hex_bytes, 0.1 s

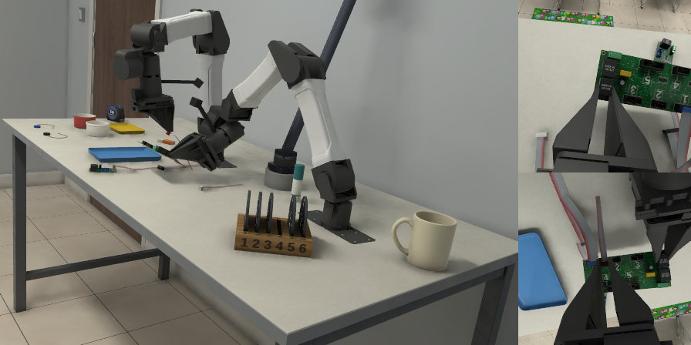R -216 257 1390, 13 99 6, 55 -3 -84, 11. L -189 308 1307, -70 55 -46, -52 5 85, 14. Camera 387, 3 25 97, 99 -11 0

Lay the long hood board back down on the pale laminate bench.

7D27927FA7D67FF88BFD97F181C80280A7967CAF2B
